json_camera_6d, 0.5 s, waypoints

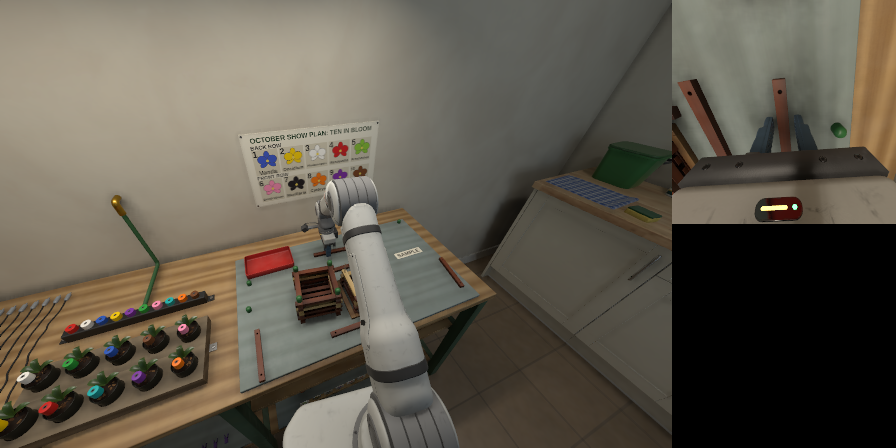R -38 119 983, 0 78 62, -28 -59 75, 29. Camera 726, 0 -79 -62
{"arm": {"position": [-0.038, 0.119, 0.983], "rotation": [-0.960, 0.173, -0.218, -0.278, -0.595, 0.754], "gripper": 0.029}}

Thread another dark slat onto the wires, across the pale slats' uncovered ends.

{"arm": {"position": [-0.038, 0.119, 0.983], "rotation": [-0.960, 0.173, -0.218, -0.278, -0.595, 0.754], "gripper": 0.000}}
